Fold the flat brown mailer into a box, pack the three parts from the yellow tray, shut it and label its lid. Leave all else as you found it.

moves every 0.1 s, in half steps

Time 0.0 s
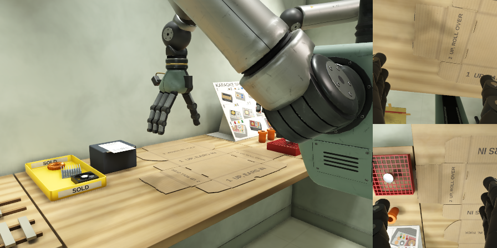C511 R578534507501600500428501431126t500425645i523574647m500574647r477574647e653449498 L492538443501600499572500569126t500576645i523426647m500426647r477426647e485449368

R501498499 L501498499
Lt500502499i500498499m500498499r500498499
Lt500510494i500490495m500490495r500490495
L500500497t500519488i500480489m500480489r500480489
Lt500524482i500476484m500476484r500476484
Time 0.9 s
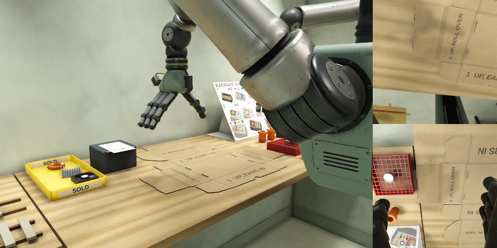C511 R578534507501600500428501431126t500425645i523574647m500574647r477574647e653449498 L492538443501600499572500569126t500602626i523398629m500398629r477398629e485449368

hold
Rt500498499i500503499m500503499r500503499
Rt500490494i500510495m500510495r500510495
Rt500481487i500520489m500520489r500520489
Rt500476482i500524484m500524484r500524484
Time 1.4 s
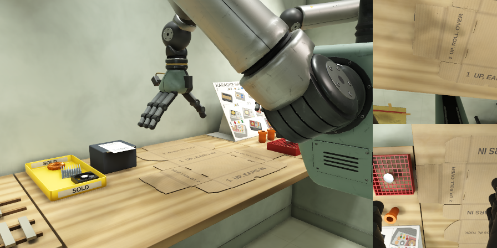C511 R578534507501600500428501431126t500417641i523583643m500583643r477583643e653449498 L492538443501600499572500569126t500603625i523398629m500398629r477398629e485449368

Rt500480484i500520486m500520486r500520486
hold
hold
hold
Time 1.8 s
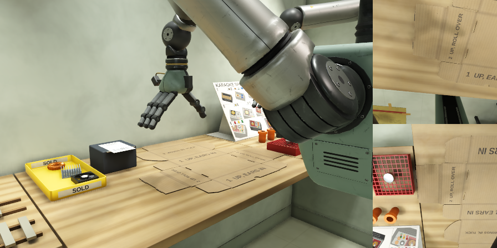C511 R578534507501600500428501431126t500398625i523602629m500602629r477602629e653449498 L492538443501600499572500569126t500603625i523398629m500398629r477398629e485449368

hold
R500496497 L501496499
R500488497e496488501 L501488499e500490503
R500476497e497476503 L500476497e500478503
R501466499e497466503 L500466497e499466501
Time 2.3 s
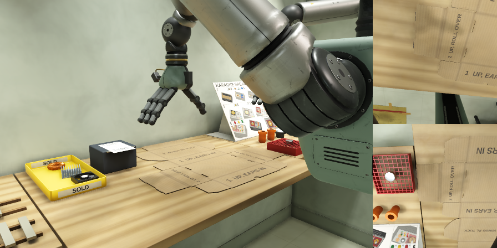C511 R578530507501600500428501431126t500398625i523602629m500602629r477602629e653447498 L492534443501600499572500569126t500603625i523398629m500398629r477398629e485447368

R503458497e497460500 L500458497e500460503
R500450497e497456497 L501450499e501456501
R500448497e497454497 L501448499e503456500
R501452499e496456498 L501452499e501458501
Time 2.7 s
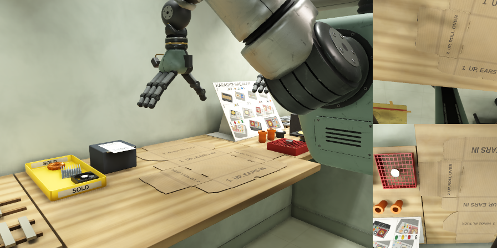C511 R578520507500600500428501431126t500398625i523602629m500602629r477602629e653437497 L492524443501600499572500569126t500603625i523398629m500398629r477398629e485438368

R501458499e496460501 L500458497e500462503
R500458497e496460501 L500458497e500460503
R500460497e496460501 L501460499e500460503
R502462496e497460503 L503462497e498462504
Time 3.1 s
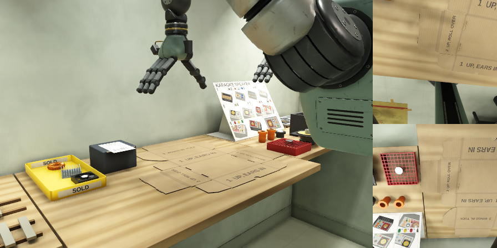C511 R578511507501600500428501431126t500398625i523602629m500602629r477602629e653429497 L492515443501600499572500569126t500603625i523398629m500398629r477398629e486429368

R501460499e497458503 L502460496e497460503
R501456499e496456501 L500456497e499458501
R500456497e496458501 L501456499e500458503
R500454497e497458500 L501456499e500458503
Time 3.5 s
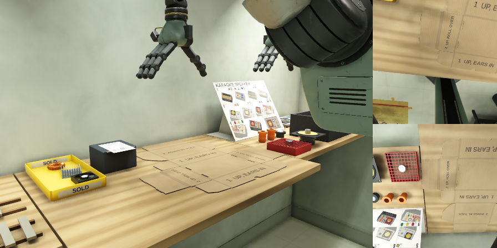C511 R578503507501600500428501431126t500398625i523602629m500602629r477602629e653420497 L492507443501600499572500569126t500603625i523398629m500398629r477398629e485420368

R501456499e497458500 L500456497e500458503
R501456499e497458500 L500456497e500458503
R502460496e496460501 L501458499e498460504
R502458496e496458501 L501458499e498460504
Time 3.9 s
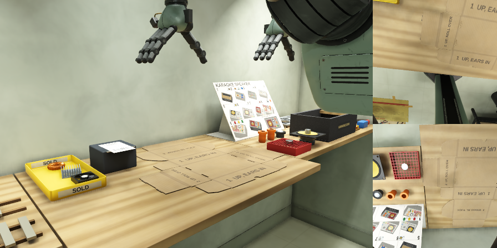C511 R578494507501600500428501431126t500398625i523602629m500602629r477602629e653411497 L492498443501600499572500569126t500603625i523398629m500398629r477398629e486411368

R500460497e497460503 L500460497e498460504
R501458499e496458501 L500460497e500460503
R501458499e496460501 L500460497e500460503
R500460497e496460504 L503462497e498460504
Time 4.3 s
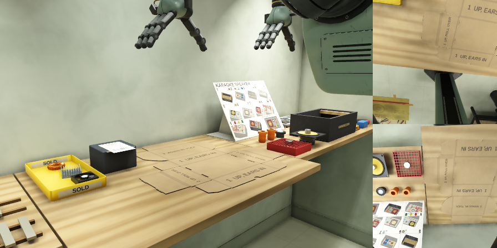C511 R578484507501600500428501431126t500398625i523602629m500602629r477602629e653402497 L492488443501600499572500569126t500603625i523398629m500398629r477398629e485402368

R502472496e495466507 L503472497e494466505
R501484499e497478506 L500484497e496480504
R501494499
hold
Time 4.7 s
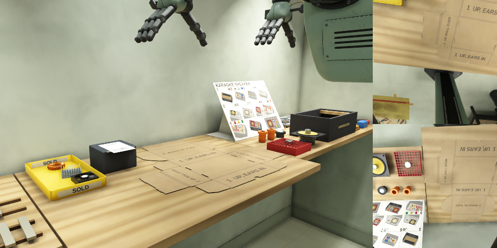C511 R578482507501600500428501431126t500398625i523602629m500602629r477602629e653397498 L492486443501600499572500569126t500603625i523398629m500398629r477398629e485397368

hold
hold
R500496497
B497499498
L501498499 B487496490
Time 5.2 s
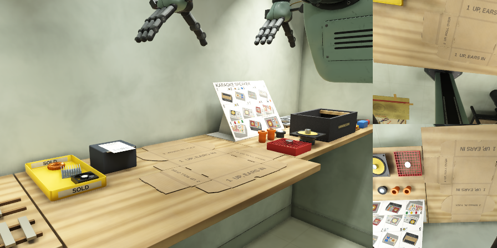C511 R578481507501600500428501431126t500398625i523602629m500602629r477602629e654397498 L492486443501600499572500569126t500603625i523398629m500398629r477398629e485397368

B473492480
B465489474
B469490477
B482494487
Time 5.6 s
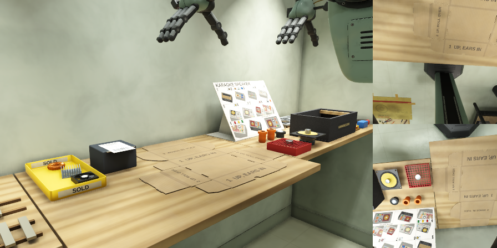C511 R599481501500600501424500436126t500398625i523602629m500602629r477602629e673397487 L509485442500600499577500564126t500603625i523398629m500398629r477398629e495397368

hold
hold
hold
hold
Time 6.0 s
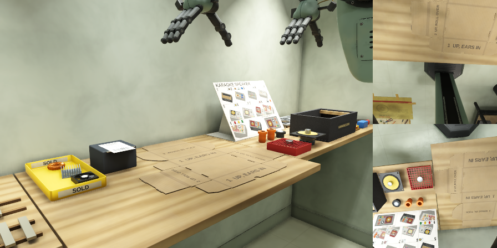C511 R598482502501600500423501436126t500398625i523602629m500602629r477602629e673397486 L507487444501600499577500564126t500603625i523398629m500398629r477398629e496397369

hold
hold
hold
hold
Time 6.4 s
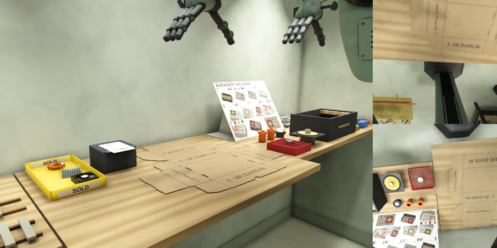C511 R601481500500600500423500436126t500398625i523602629m500602629r477602629e674397486 L510485442500600499577500564126t500603625i523398629m500398629r477398629e497397369

hold
R519488545496516517500t500501501i500499500m500499500r500499500e552528501 L496512528503472489500t500498501
R548474586491534535500t500504504i500495503m500495503r500495503e604552495 L500520554505442479500t500495505i500505503m500505503r500505503
R569478605485540543500t500508507i500491505m500491505r500491505e617568488 L506524565503430473500t500492507i500509505m500509505r500509505
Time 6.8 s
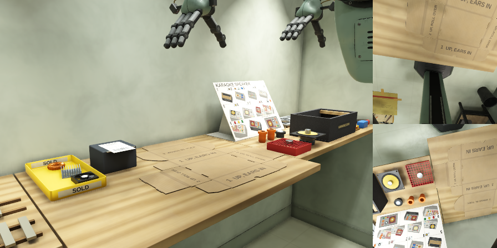C511 R603479510488599498416489446126t500399626i523600630m500600630r477600630e685403486 L508488449509600502562493578126t500601626i523399630m500399630r477399630e493401373

R573494607484538545500t500510509i500489507m500489507r500489507e603588498 L503524565501432472500t500489509i500511507m500511507r500511507
R569518602481536547500t500512509i500489507m500489507r500489507e597616509 L492528559498430472500t500488509i500511507m500511507r500511507
R559540595480532546500t500512510i500489508m500489508r500489508e580626511 L483530553497432473500t500488510i500511508m500511508r500511508
R544564581478526544500t500513509i500489507m500489507r500489507e556636517 L481534547494434473500t500489508i500510507m500510507r500510507
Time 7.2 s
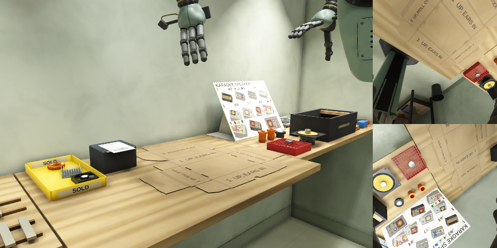C511 R618482533453588491416453474126t500410636i523588638m500588638r477588638e706426486 L508494463526596509512488598126t500590636i523412638m500412638r477412638e486412379

R527584568478520541500t500512508i500489507m500489507r500489507 L477534543493436471500t500489508i500511507m500511507r500511507
R501600551479514536500t500512506i500489506m500489506r500489506e510622526 L476536539490436471500t500488506i500511506m500511506r500511506
R480608537479510530500t500512504i500488504m500488504r500488504e493606528 L473540536487434471500t500488505i500512505m500512505r500512505
R465598521483504523500t500511503i500489503m500489503r500489503e474618534 L472540531487440474500t500487503i500512503m500512503r500512503
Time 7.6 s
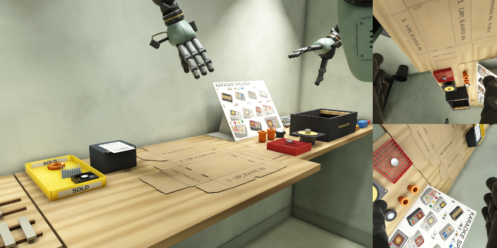C511 R619502546429569484431428494126t500423644i523575646m500575646r477575646e710454492 L504502473540590517463499593126t500577644i523425646m500425646r477425646e480425383

R453586508486500518500t500506501i500490501m500490501r500490501e460618536 L472540523487446477500i500510501m500510501r500510501
R445578499488496514500t500502500i500491500m500491500r500491500e449600533 L472538520485448478500t500496500i500510500m500510500r500510500
R431580493490492512500t500501500i500490500m500490500r500490500e440580533 L467546517481444474500i500510500m500510500r500510500
R417580486491490511500t500504500i500490500m500490500r500490500e432572535 L462554515480440469500t500498500i500510500m500510500r500510500
